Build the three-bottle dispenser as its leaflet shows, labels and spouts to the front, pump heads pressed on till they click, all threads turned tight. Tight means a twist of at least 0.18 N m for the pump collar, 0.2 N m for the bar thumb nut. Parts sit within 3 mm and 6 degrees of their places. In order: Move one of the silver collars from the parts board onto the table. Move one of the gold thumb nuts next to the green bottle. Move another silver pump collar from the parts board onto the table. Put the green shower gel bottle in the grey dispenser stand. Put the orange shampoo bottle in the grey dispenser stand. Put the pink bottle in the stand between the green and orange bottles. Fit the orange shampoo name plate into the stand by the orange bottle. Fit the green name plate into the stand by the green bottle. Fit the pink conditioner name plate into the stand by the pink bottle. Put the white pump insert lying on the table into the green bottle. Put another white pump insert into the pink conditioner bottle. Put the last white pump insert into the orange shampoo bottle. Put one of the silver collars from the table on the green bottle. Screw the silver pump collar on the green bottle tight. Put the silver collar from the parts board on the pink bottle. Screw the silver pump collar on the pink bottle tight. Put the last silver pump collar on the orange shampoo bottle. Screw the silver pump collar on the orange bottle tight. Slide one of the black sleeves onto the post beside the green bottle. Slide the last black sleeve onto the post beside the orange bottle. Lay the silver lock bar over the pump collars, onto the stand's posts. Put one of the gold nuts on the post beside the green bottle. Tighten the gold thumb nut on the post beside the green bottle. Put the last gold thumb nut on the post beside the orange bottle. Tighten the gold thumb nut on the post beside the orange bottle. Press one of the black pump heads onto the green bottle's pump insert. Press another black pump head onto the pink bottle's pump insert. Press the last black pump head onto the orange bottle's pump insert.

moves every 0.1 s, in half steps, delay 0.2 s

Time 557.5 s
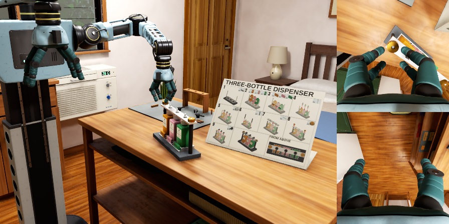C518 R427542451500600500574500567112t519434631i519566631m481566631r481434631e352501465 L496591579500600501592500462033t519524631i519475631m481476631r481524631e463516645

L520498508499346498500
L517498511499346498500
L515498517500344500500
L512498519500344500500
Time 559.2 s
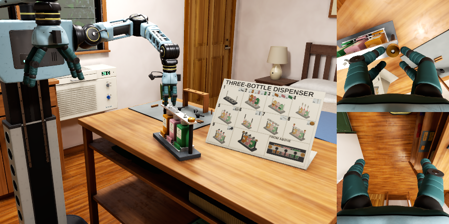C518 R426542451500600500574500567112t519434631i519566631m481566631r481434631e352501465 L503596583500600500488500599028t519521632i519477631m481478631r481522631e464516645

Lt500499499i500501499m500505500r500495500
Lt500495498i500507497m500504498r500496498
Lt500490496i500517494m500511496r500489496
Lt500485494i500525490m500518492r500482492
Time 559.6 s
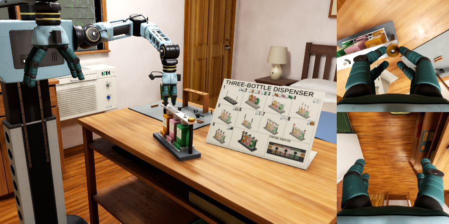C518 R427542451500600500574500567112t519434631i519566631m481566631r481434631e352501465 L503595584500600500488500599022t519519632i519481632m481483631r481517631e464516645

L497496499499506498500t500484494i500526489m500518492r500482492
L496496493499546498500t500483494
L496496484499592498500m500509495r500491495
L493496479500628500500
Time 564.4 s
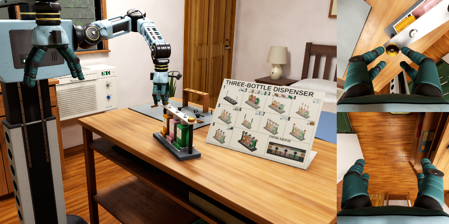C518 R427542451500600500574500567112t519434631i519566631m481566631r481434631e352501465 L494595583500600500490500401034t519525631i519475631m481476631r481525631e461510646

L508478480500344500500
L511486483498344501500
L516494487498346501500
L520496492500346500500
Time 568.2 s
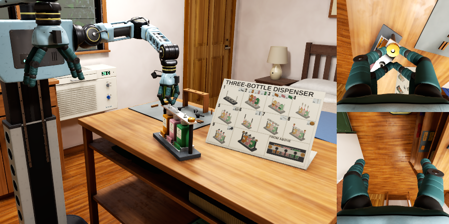C518 R427542451500600500574500567112t519434631i519566631m481566631r481434631e352501465 L502596580500600500563500577019t519518631i519482631m481495627r481507627e465519644

L472498494500656500500
L472498499500656500500
L473498505500654500500
L474498511500654500500
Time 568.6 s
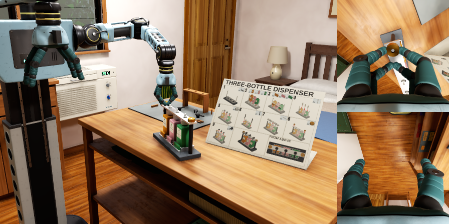C518 R427542451500600500574500567112t519434631i519566631m481566631r481434631e352501465 L498596578500600500600500503019t519518631i519482631m481495627r481507627e465520644

L478498514500656500500
L481496519500656500500
L486496521499656498500
L490498523499656498500
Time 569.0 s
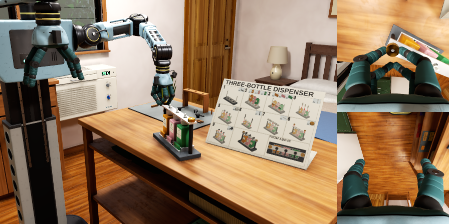C518 R426542451500600500574500567112t519434631i519566631m481566631r481434631e352501465 L495596580500600500568500426019t519517631i519482631m481495627r481507627e464515645

L495498525500656500500
L501498524500656500500
L507496523500656500500
L511496521500656500500
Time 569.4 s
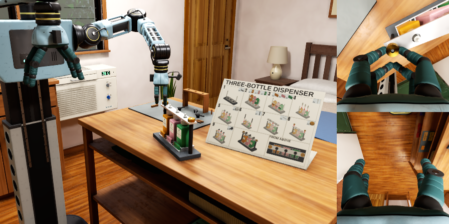C518 R426542451500600500574500567112t519434631i519566631m481566631r481434631e352501465 L493596583500600500488500401019t519517631i519482631m481495627r481507627e462510646

L515496517500656500500
L518496513500656500500
L518496509499630498500
L511498503499584498500
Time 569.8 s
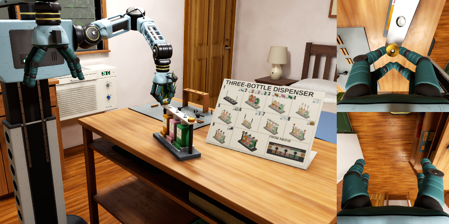C518 R427542451500600500574500567112t519434631i519566631m481566631r481434631e352501465 L495596587500600500417500444019t518517631i519482631m481495627r481507627e460508646

hold
hold
hold
hold
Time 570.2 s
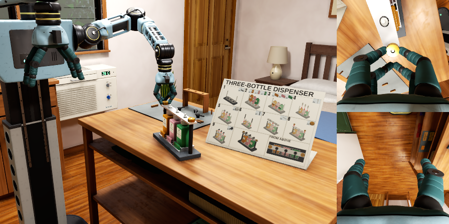C518 R426542451500600500574500567112t519434631i519566631m481566631r481434631e352501465 L497596588500600500401500487019t518517631i519482631m481495627r481507627e460509647

L497496499t500485494i500523489m500509495r500491496
Lt500492498i500512496m500504498r500495498
Lt500499500i500500501m500500501r500499500
Lt500502500i500498500m500498500r500502500
Lt500504500i500496500m500496500r500504500
Lt500507499i500493499m500488501r500510501
Lt500507499m500486502r500512502
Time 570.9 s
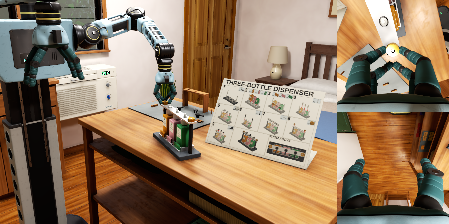C518 R427542451500600500574500567112t519434631i519566631m481566631r481434631e352501465 L498596588500600500401500488023t518519632i519480632m481494628r481508628e460508647

Lt500503500i500497500m500487503r500511503
Lm500491502r500508502
L493498499500474500500i500501500r500505502
L487494496500430500500t500499500m500496501
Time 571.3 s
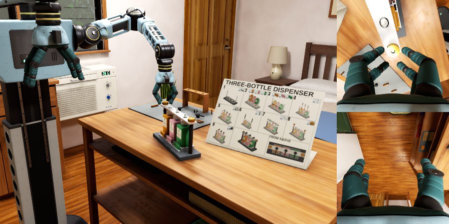C518 R427542451500600500574500567112t519434631i519566631m481566631r481434631e352501465 L498596587500600500401500488035t518526631i519475631m481482629r481519629e460508647

L480494492500388500500r500502501
L478494489500362500500
L479496486500350500500e505510497
L482496482500346500500
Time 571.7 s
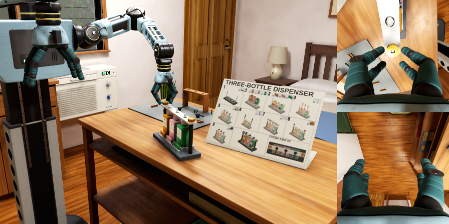C518 R427542451500600500574500567112t519434631i519566631m481566631r481434631e352501465 L496595587500600500408500460034t518525631i519475632m481476631r481524631e460508647

L487496480500344500500
L493492477500344500500
L496486475500344500500
L501476477500344500500
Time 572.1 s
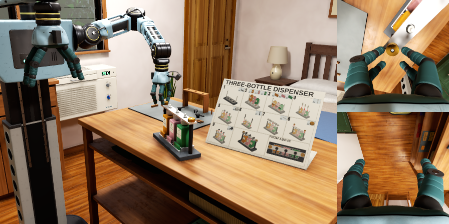C518 R427542451500600500574500567112t519434631i519566631m481566631r481434631e352501465 L494595584500600500468500405034t518525631i519475631m481476631r481524631e461509646

L507476478499344498500
L510482481499344498500
L515490485500346500500
L519496488500346500500
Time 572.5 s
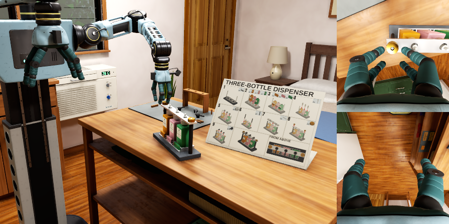C518 R427542451500600500574500567112t519434631i519566631m481566631r481434631e352501465 L494592580500600500551500414034t518525631i519475631m481476631r481524631e462512645

L521498493500344500500
L521498501500344500500
L520498503499344498500
L519498510499344498500
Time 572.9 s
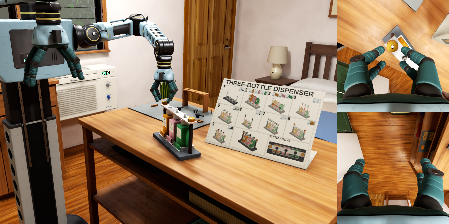C518 R427542451500600500574500567112t519434631i519566631m481566631r481434631e352501465 L498591578500600500598500482034t518525631i519475631m481476631r481524631e464516644

L516498514500346500500
L514498518500346500500
L509498522500344500500
L506498524500344500500
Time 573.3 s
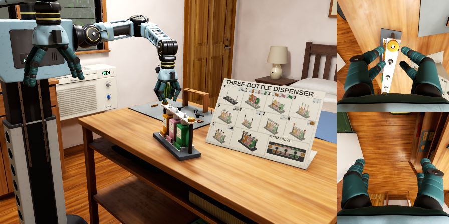C518 R427542451500600500574500567112t519434631i519566631m481566631r481434631e352501465 L501591579500600500578500563034t518525631i519475631m481476631r481524631e465517644

L501508520500370500500
L498524514500416500500
L497532508
hold
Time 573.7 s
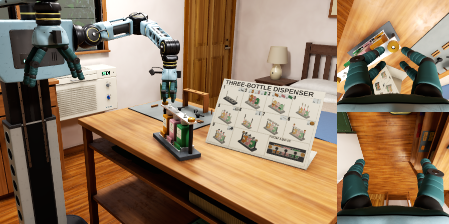C518 R427542451500600500574500567112t519434631i519566631m481566631r481434631e352501465 L503591582500600500506500600034t518525631i519475631m481476631r481524631e464513645

hold
hold
hold
hold
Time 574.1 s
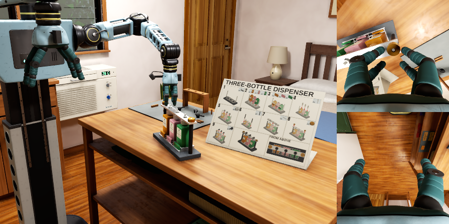C518 R427542451500600500574500567112t519434631i519566631m481566631r481434631e352501465 L503596583500600500488500599034t518525631i519475631m481476631r481524631e464515644

hold
Lt500494500i500506500m500506500r500495500
Lm500510500
Lt500494500i500506500m500505500r500495500
L496498500t500499500i500506500m500505500r500494500
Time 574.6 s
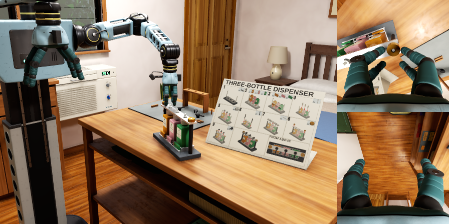C518 R427542451500600500574500567112t519434631i519566631m481566631r481434631e352501465 L503596583500600500488500599028t518522631i519478631m481478631r481522631e464515644

Li500505500m500503500r500495500
Lt500493498i500509497m500509497r500492497
Lt500487495i500516493m500516493r500486493
Lt500482493i500522489m500520490r500481490
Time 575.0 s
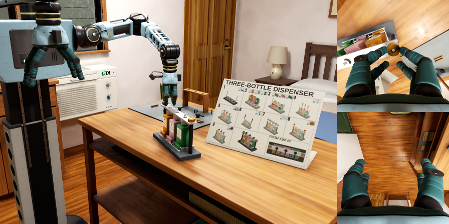C518 R427542451500600500574500567112t519434631i519566631m481566631r481434631e352501465 L503596583500600500488500599023t518521632i519482632m481484631r481516631e464515644

L496498500499508498500r500485493
L496498493499546498500i500523490m500511495
L494498485499592498500
L490498480502628499500m500510495
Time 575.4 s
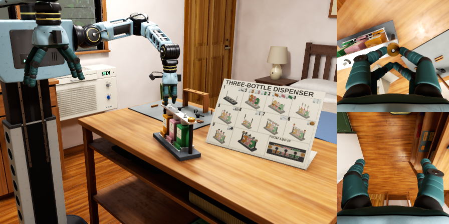C518 R427542451500600500574500567112t519434631i519566631m481566631r481434631e352501465 L503596583500600500491500600019t518518631i519483631m481495626r481507627e464515644

L486498478502646499500
L481498481502654499500
L477498482500656500500
L476498488500656500500
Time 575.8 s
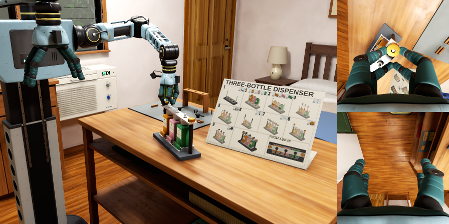C518 R427542451500600500574500567112t519434631i519566631m481566631r481434631e352501465 L502596580500600500555500584019t518518631i519483631m481495627r481507627e465518644

L473498491500656500500
L472498499500654500500
L472498503502654499500
L474498507500654500500
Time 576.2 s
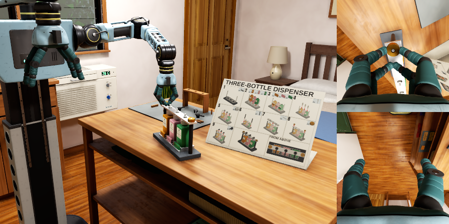C518 R427542451500600500574500567112t519434631i519566631m481566631r481434631e352501465 L499596578500600500599500513019t518518631i519483631m481495627r481507627e465519644

L475498513500656500500
L480498517500656500500
L483498520502656499500
L489496522502656499500
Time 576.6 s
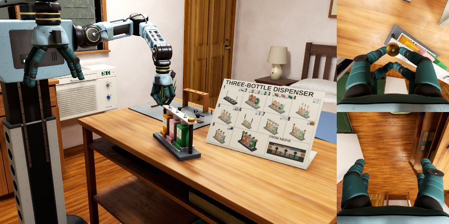C518 R426542451500600500574500567112t519434631i519566631m481566631r481434631e352501465 L495596579500600500575500434019t518518631i519483631m481495627r481507627e464515644

L492498524500656500500
L499498523500656500500
L503496523500656500500
L508496520500656500500
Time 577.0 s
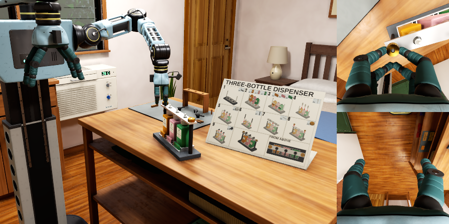C518 R427542451500600500574500567112t519434631i519566631m481566631r481434631e352501465 L493596583500600500499500400019t518518631i519482631m481495627r481507627e462510645

L512498519500656500500
L516498514500656500500
L519498510500648500500
L513498504500608500500t500485495i500524489
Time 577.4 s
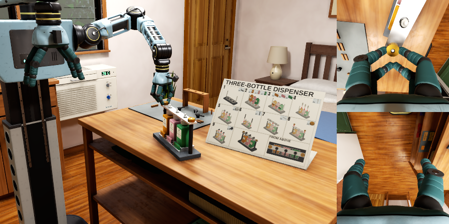C518 R427542451500600500574500567112t519434631i519566631m481566631r481434631e352501465 L495596587500600500424500435019t518518631i519482631m481495627r481507627e460507646

L507496501499562498500
hold
hold
L497498499500502500500
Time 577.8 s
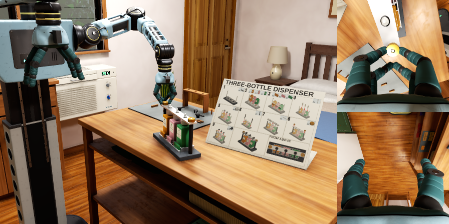C518 R427542451500600500574500567112t519434631i519566631m481566631r481434631e352501465 L497596588500600500401500486019t518518631i519482631m481495627r481507627e460508646

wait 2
Lt500489496i500519492m500508496r500492496
Lt500496499i500507498m500503499r500497499
Lt500501500i500499500m500499500r500501500
Lt500503500i500497500m500497500r500503500
Lt500505500i500495500m500495500r500505500
Lt500507500i500493499m500487502r500511502
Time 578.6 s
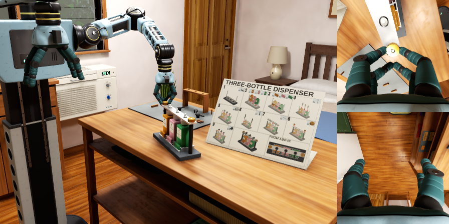C518 R427542451500600500574500567112t519434631i519566631m481566631r481434631e352501465 L498596588500600500401500488021t518519631i519481632m481494627r481508627e460508646

Lt500504500i500495499m500486503r500512503
Li500498500m500487503r500511503
L496496500500492500500r500507502
L489494497500454500500m500495501r500505501
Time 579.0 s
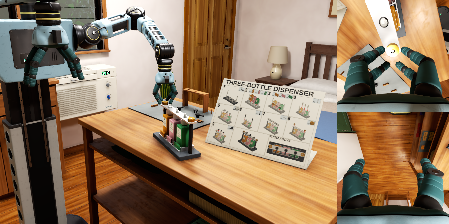C518 R427542451500600500574500567112t519434631i519566631m481566631r481434631e352501465 L498596587500600500401500488032t518525631i519476631m481487628r481514628e460508646

L481492494500408500500
L478494491500372500500
L477496487500354500500
L482498482500348500500
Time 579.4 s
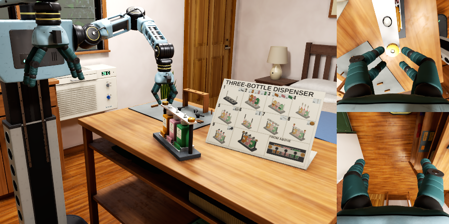C518 R427542451500600500574500567112t519434631i519566631m481566631r481434631e352501465 L497595587500600500405500468034t518525631i519475631m481477631r481523631e460508646

L485498481500346500500
L491494478499344498500
L494488476499344498500
L499480476499344498500
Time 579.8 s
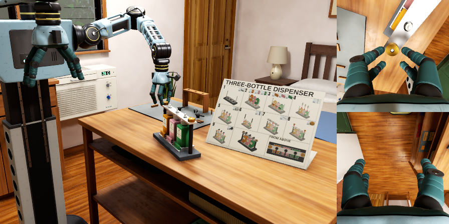C518 R426542451500600500574500567112t519434631i519566631m481566631r481434631e352501465 L494595585500600500458500409034t518525631i519475631m481476631r481524631e461507646

L504474478497344499500
L508478480498344501500
L512486485498344501500e513534495
L516494487500344500500
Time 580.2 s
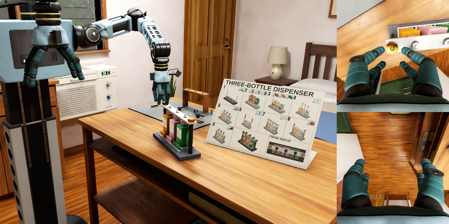C518 R427542451500600500574500567112t519434631i519566631m481566631r481434631e352501465 L494593581501600500541500409034t518525631i519475631m481476631r481524631e462509645

L520498492500346500500
L521498496500346500500
L521498501500344500500
L520498508499344498500
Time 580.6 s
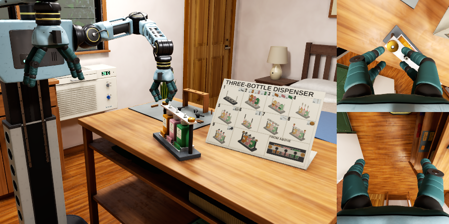C518 R427542451500600500574500567112t519434631i519566631m481566631r481434631e352501465 L497591578500600500596500472034t518525631i519475631m481476631r481524631e464514644

L517498511499344498500
L515498517499346498500
L512498519500346500500
L507498523498344501500
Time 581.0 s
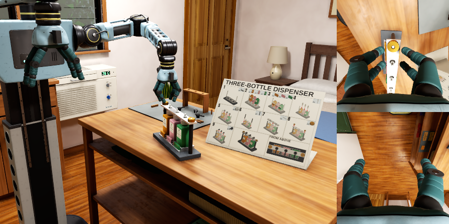C518 R427542451500600500574500567112t519434631i519566631m481566631r481434631e352501465 L501591579500600500584500554034t518525631i519475631m481476631r481524631e465516644

L503502523498352501500
L500514518499392498500
L497528511500438500500
L497528506
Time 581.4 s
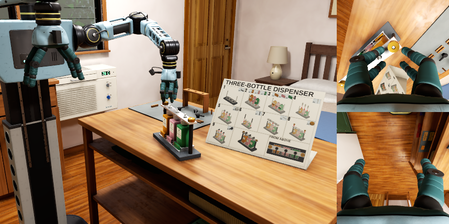C518 R427542451500600500574500567112t519434631i519566631m481566631r481434631e352501465 L503591582500600500515500599034t518525631i519475631m481476631r481524631e464512644

L496518502
hold
hold
hold
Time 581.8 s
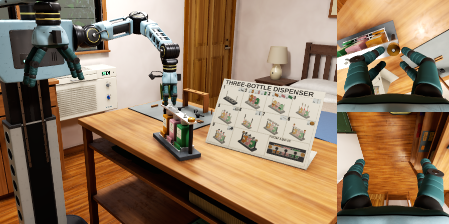C518 R427542451500600500574500567112t519434631i519566631m481566631r481434631e352501465 L503595583500600500488500599034t518525631i519475631m481476631r481524631e464513644

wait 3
L496498502
hold
hold
Lt500494500i500506500m500505501r500495501
Lt500489500m500510501r500490501
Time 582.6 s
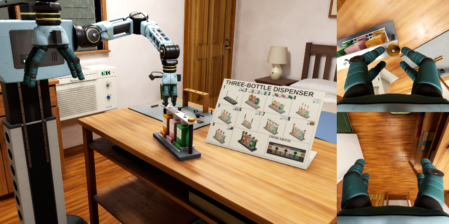C518 R427542451500600500574500567112t519434631i519566631m481566631r481434631e352501465 L503596583500600500488500599034t518525631i519475631m481476631r481524631e464513644

Lt500495500i500506500m500504500r500495500
Lt500499500i500506500m500506500r500494500
Lt500496498i500505498m500505498r500495498
L498498501t500489496i500513495m500513495r500487495
